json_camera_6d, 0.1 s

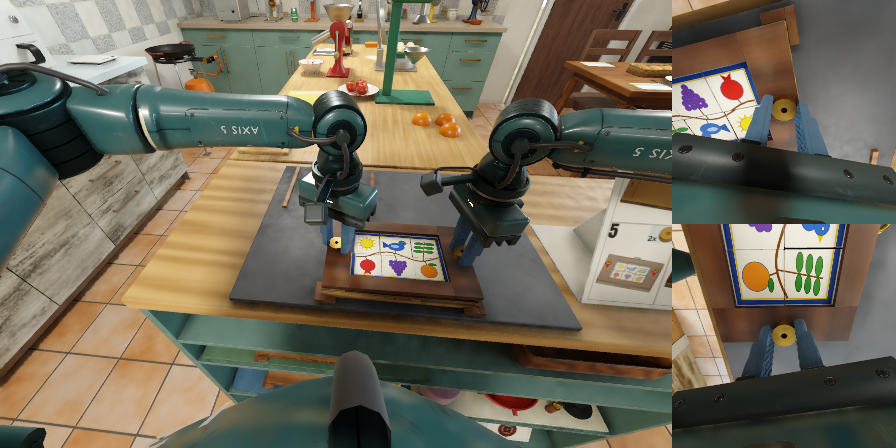R 213 46 447, 0 72 69, -12 -69 72, 25. L 1 31 462, 0 73 69, -86 -35 37, 26. Base. Camera 404, 0 -73 -69
{"right": {"position": [0.213, 0.046, 0.447], "rotation": [-0.992, 0.085, -0.092, -0.125, -0.687, 0.716], "gripper": 0.025}, "left": {"position": [0.001, 0.031, 0.462], "rotation": [-0.511, 0.588, -0.627, -0.859, -0.351, 0.371], "gripper": 0.026}, "base": [0.000, 0.000, 0.000]}

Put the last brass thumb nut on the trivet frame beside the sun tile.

{"right": {"position": [0.213, 0.047, 0.448], "rotation": [-0.980, -0.136, 0.142, 0.197, -0.679, 0.708], "gripper": 0.039}, "left": {"position": [0.001, 0.031, 0.462], "rotation": [-0.758, 0.446, -0.476, -0.653, -0.521, 0.550], "gripper": 0.041}, "base": [0.000, 0.000, 0.000]}
